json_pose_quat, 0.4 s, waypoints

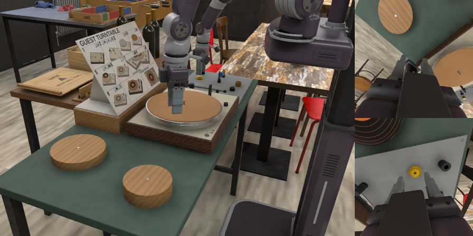R 507 -370 47, 0 1 -100, 0 -100 -1, 55. L 332 428 214, 1 0 -100, 57 -82 0, 43. Base. Camera 18 1214 608, 32 -83 -46, -93 -37 2
{"right": {"position": [0.507, -0.370, 0.047], "rotation": [0.006, -1.000, 0.002, -0.002], "gripper": 0.055}, "left": {"position": [0.332, 0.428, 0.214], "rotation": [0.000, 0.954, 0.300, 0.003], "gripper": 0.043}, "base": [0.000, 0.000, 0.000]}

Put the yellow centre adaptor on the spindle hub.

{"right": {"position": [0.509, -0.370, 0.045], "rotation": [0.006, -1.000, 0.001, 0.000]}, "left": {"position": [0.335, 0.428, 0.213], "rotation": [-0.001, 0.954, 0.300, 0.001]}, "base": [0.001, 0.000, 0.000]}
